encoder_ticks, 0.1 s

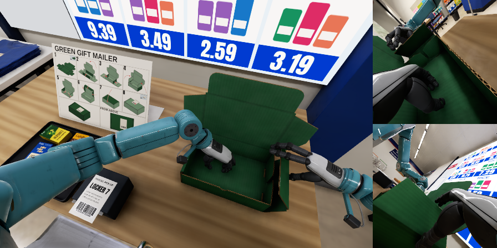R joints 22 30 -15 78 121 -69 -93, 477 -157 107, 19 74 -64, 16 62 77, 96, tips 15 -12 123, 21 106 124, 4 106 125. L joints 45 22 -58 88 63 -60 -35, 451 22 17, 0 0 -100, -16 99 0, 33, tips 16 -26 123, 21 -73 125, 4 -74 125. Torso joints 295. Base. Head 19 50. Camera 145 25 595, 61 21 -77, 33 -94 0
2303,2390,1879,2930,3421,1261,993,96,15,-12,123,21,106,124,4,106,125,2560,2299,1388,3044,2761,1362,1644,33,16,-26,123,21,-73,125,4,-74,125,295,0,0,2048,2268,2618

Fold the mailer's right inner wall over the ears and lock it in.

2301,2372,1877,2947,3420,1275,999,96,16,-9,124,21,106,124,4,106,125,2556,2300,1387,3036,2761,1367,1636,40,15,-20,125,21,-74,125,4,-74,126,294,0,0,2048,2269,2618
